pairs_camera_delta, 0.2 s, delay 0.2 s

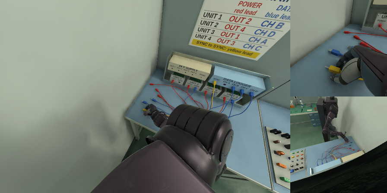R 3 98 727, -58 29 76, 32 -78 54, 13, tips 13 22 104, 13 58 105, 5 36 62, -8 34 55, -18 33 50. Base. Head -45 55. Camera 1525, 0 -57 -82

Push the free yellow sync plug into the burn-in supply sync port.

position x=+0 y=+1 z=+1 rotation rx=-0.2 ry=-0.2 rz=+0.2 grip=-9 thumb thumb_x=+0 thumb_y=+6 thumb_z=+0 index index_x=+0 index_y=-6 index_z=+0 middle middle_x=+0 middle_y=+0 middle_z=+0 ring ring_x=+0 ring_y=+0 ring_z=-1 little little_x=+0 little_y=+0 little_z=+0 | base forward=+0 left=+0 turn_left=+0.0 | head pan=+0.1 tilt=+0.0
